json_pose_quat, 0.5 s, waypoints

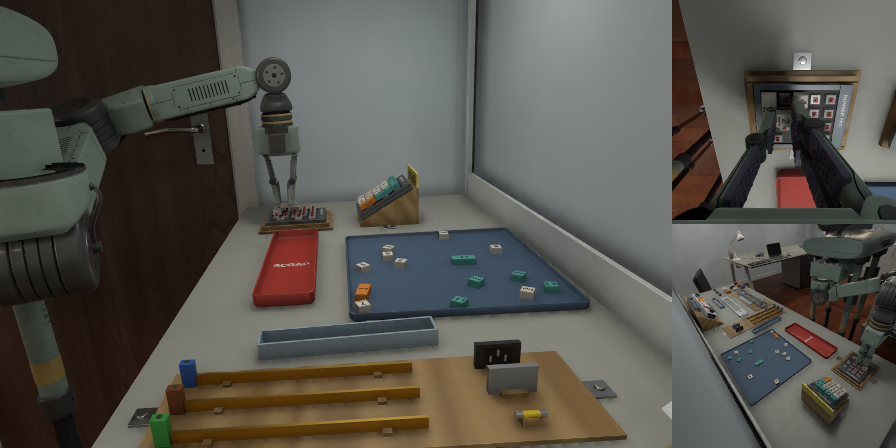R 509 412 62, 1 1 -100, 100 -6 0, 16. Base. Camera 561 -579 288, 5 96 -29, 100 -7 -6
{"arm": {"position": [0.509, 0.412, 0.062], "rotation": [0.001, -0.728, -0.686, -0.004], "gripper": 0.016}, "base": [0.000, 0.000, 0.000]}

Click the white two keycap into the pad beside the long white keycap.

{"arm": {"position": [0.509, 0.411, 0.051], "rotation": [0.001, -0.731, -0.682, -0.004], "gripper": 0.000}}
